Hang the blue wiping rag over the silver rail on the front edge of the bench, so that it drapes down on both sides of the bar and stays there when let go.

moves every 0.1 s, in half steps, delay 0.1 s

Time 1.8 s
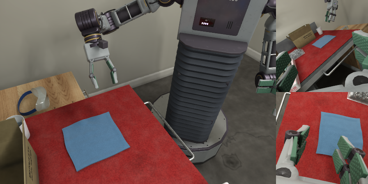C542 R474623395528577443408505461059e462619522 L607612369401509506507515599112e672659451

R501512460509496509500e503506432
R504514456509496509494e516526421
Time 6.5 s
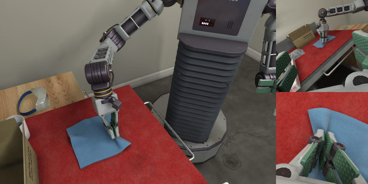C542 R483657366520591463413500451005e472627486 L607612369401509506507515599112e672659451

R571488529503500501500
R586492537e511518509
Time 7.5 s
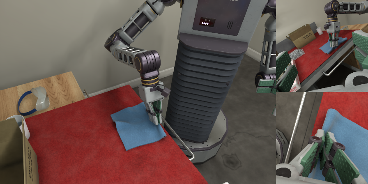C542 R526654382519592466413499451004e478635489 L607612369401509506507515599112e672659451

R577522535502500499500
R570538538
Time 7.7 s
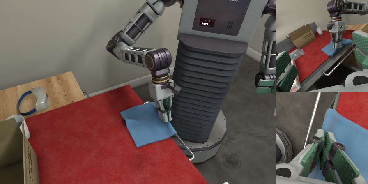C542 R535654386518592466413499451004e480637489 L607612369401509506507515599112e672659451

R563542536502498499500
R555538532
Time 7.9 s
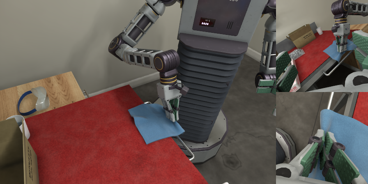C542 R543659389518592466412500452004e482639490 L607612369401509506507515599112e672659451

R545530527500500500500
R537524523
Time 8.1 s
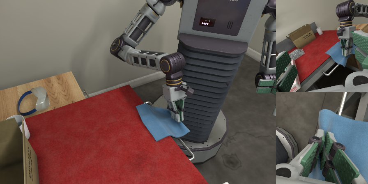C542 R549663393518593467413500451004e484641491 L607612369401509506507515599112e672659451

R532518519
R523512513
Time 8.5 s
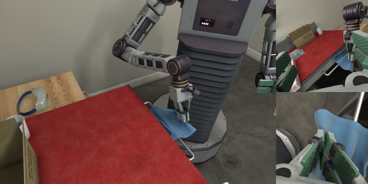C542 R556668397518593467413500451004e486644492 L608612369401509506507515599112e672659451

hold
hold
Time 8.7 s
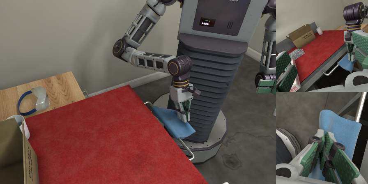C542 R557668397518593467413500451004e487644492 L607612369401509506507515599112e672659451

hold
R499498503
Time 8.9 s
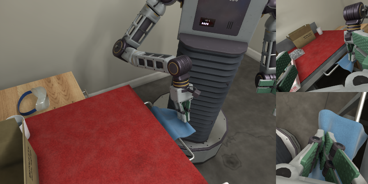C542 R556668397518593467413500451004e487644492 L607612369401509506507515599112e672659451

hold
hold
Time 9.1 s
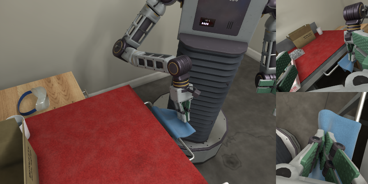C542 R556668397518593467413500451004e486644492 L607612369401509506507515599112e672659451

hold
R495482497e504500492
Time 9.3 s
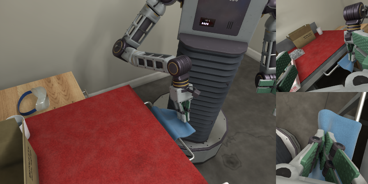C542 R556668397518593467413500451004e486644493 L607612369401509506507515599112e672659451

R487466494e502496487
R475458487502500499500e494490483
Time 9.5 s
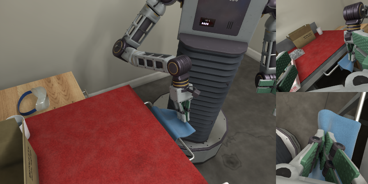C542 R556667397518593467413500451004e487644492 L607612369401509506507515599112e672659451

R465464482
R470492485
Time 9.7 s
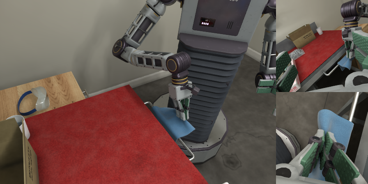C542 R553663395518593467413500451004e486643491 L608612369401509506507515599112e672659451

R482522491
R501536502
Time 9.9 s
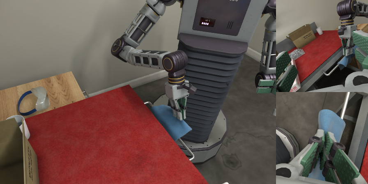C542 R550661393518593468413500451004e485641490 L607612369401509506507515599112e672659451

R511540509
R509538509
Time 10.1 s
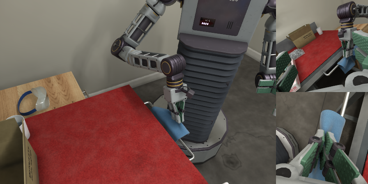C542 R549665393518593468413500451004e485642491 L607612369401509506507515599112e672659451

R503530503
R501516502
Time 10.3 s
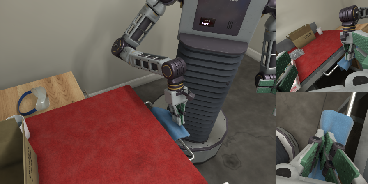C542 R551670394518593468413500451004e485643493 L608612369401509506507515599112e672659451

hold
hold
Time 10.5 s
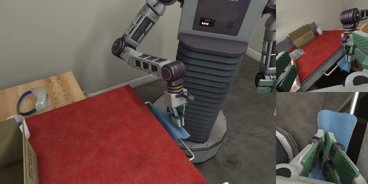C542 R551672394518593468413500451004e485643494 L607612369401509506507515599112e672659451

hold
hold
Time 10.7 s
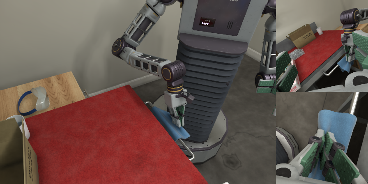C542 R551672394518593467413500451004e485643494 L607612369401509506507515599112e672659451

R498498501
hold
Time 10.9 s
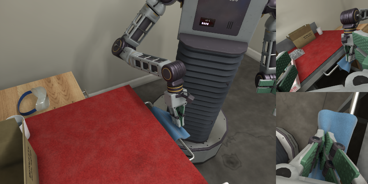C542 R551672394518593468413500451004e485643494 L607612369401509506507515599112e672659451

hold
hold
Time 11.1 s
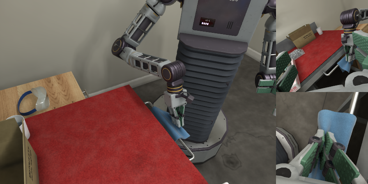C542 R550672394518593468413500451004e485643494 L607612369401509506507515599112e672659451

hold
hold
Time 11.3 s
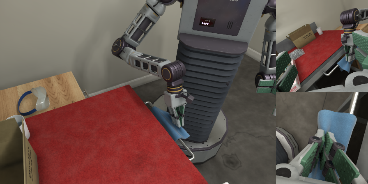C542 R550672394518593468413500451004e485643494 L607612369401509506507515599112e672659451

hold
hold
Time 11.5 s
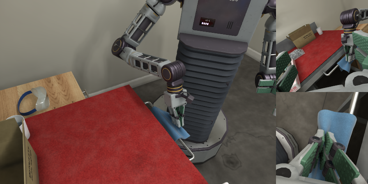C542 R550672394518593468413500451004e485643494 L607612369401509506507515599112e672659451

hold
hold
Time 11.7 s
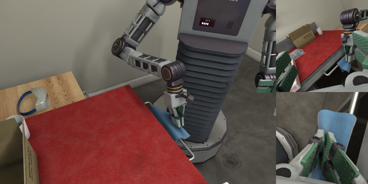C542 R550672394518593468413500451004e485643494 L607612369401509506507515599112e672659451

hold
hold
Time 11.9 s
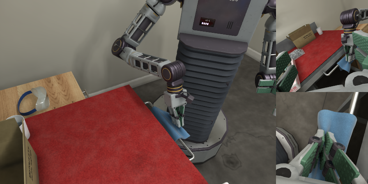C542 R550672394518593468413500451004e485643494 L607612369401509506507515599112e672659451

hold
hold
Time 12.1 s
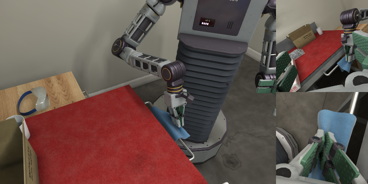C542 R550672394518593468413500451004e485643494 L607612369401509506507515599112e672659451

hold
hold
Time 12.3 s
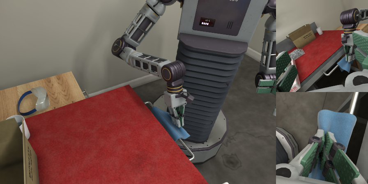C542 R550672394518593468413500451004e485643494 L607612369401509506507515599112e672659451

hold
hold
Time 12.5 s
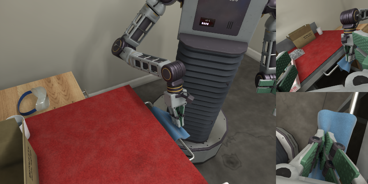C542 R550672394518593468413500451004e485643494 L607612369401509506507515599112e672659451

hold
hold
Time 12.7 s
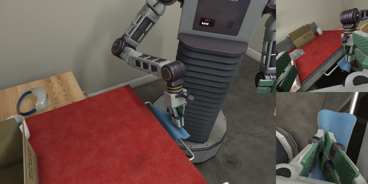C542 R550672394518593468413500451004e485643494 L607612369401509506507515599112e672659451

hold
hold
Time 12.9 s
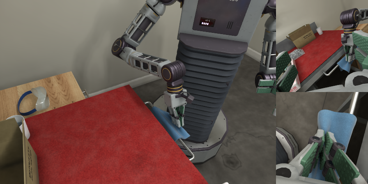C542 R550672394518593468413500451004e485643494 L607612369401509506507515599112e672659451

hold
hold
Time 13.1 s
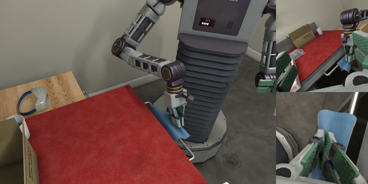C542 R550672394518593468413500451004e485643494 L607612369401509506507515599112e672659451

hold
hold
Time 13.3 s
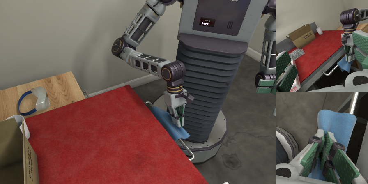C542 R550672394518593468413500451004e485643494 L607612369401509506507515599112e672659451

hold
hold
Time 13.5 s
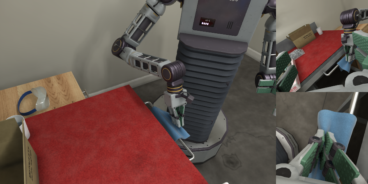C542 R550672394518593468413500451004e485643494 L607612369401509506507515599112e672659451

hold
hold
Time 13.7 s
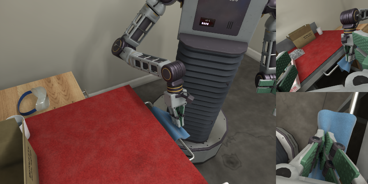C542 R550672394518593468413500451004e485643494 L607612369401509506507515599112e672659451

R501496502500500500526
hold
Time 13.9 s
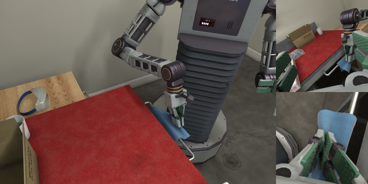C542 R550672394518593468413500451004e485643494 L607612369401509506507515599112e672659451

hold
R501498502
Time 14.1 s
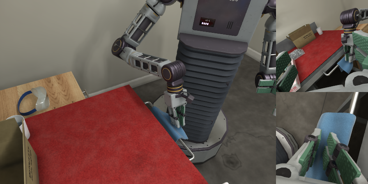C542 R550672394518593468413500451023e485643494 L607612369401509506507515599112e672659451

R503496501
R508486506
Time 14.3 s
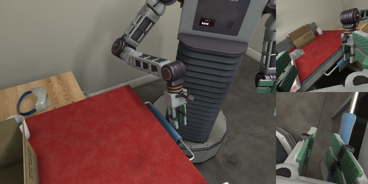C542 R551672394518593468413500451030e485643494 L607612369401509506507515599112e672659451

R516472509498500501515
R522450508
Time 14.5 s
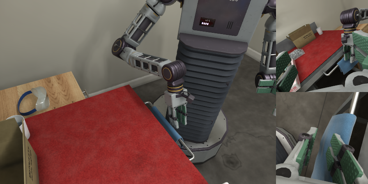C542 R551671394518593468413500451030e485643494 L607612369401509506507515599112e672659451

R522428501500500500540e515500463
R515414489502500499529e518496448
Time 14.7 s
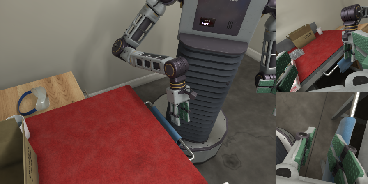C542 R553667395518593467413500451045e486643492 L607612369401509506507515599112e672659451

R509410478500500500540e513484439
R505414471500500500527e496464432
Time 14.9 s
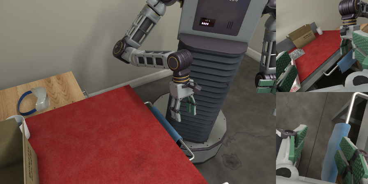C542 R555658394518593467413500452074e488643487 L607612369401509506507515599112e672659451

R503422472500500500530e491458435
R501440477e496470451 L501498502
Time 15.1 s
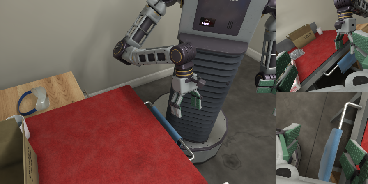C542 R556649391518593467413500452098e487639480 L607612369401509506507515599112e672659451

R501460485e495476466
R502480493e494482483
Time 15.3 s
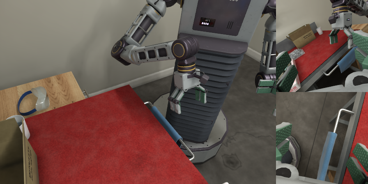C542 R556642388518593467413500451112e487635474 L607612369401509506507515599112e672659451

Re496492495
hold
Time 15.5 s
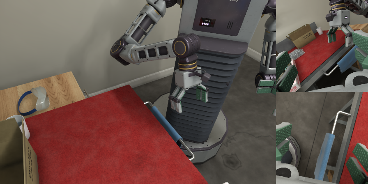C542 R556640386518593467413500451112e486633472 L608612369401509506507515599112e672659451

hold
hold
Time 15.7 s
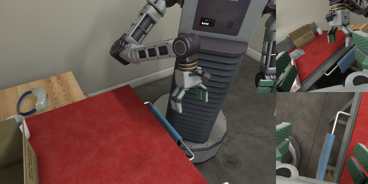C542 R556640387518593467413500451112e486633472 L608612369401509506507515599112e672659451

hold
hold
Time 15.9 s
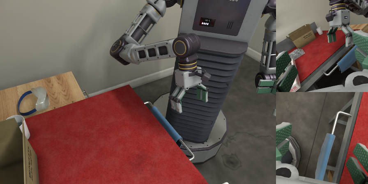C542 R556640387518593467413500451112e486633472 L608612369401509506507515599112e672659451

hold
hold
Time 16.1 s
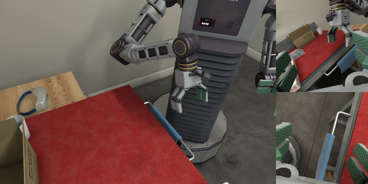C542 R556640387518593467413500451112e486633472 L608612369401509506507515599112e672659451

hold
hold
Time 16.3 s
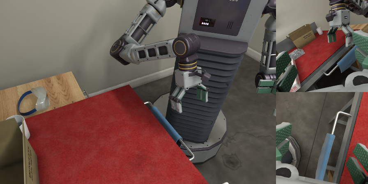C542 R556640387518593467413500451112e486633472 L608612369401509506507515599112e672659451

hold
hold
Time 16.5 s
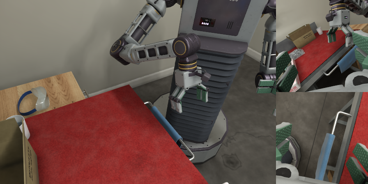C542 R556640387518593467413500451112e486633472 L608612369401509506507515599112e672659451

hold
hold
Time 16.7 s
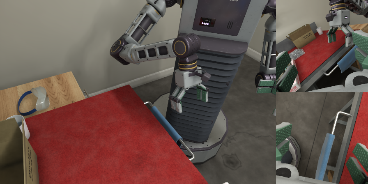C542 R556640387518593467413500451112e486633472 L608612369401509506507515599112e672659451

hold
hold
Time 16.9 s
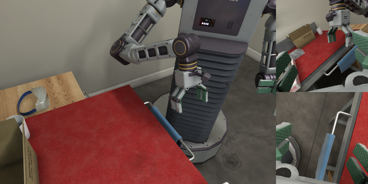C542 R556640387518593467413500451112e486633472 L608612369401509506507515599112e672659451

hold
hold
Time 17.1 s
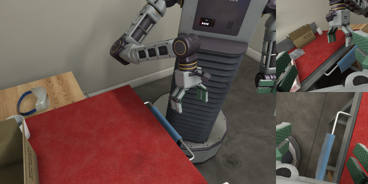C542 R556640387518593467413500451112e486633472 L608612369401509506507515599112e672659451

hold
hold
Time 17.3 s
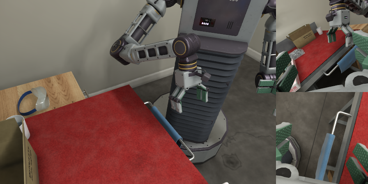C542 R556640387518593467413500451112e486633472 L608612369401509506507515599112e672659451

hold
hold
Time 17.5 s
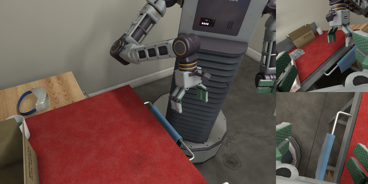C542 R556640387518593467413500451112e486633472 L608612369401509506507515599112e672659451

done
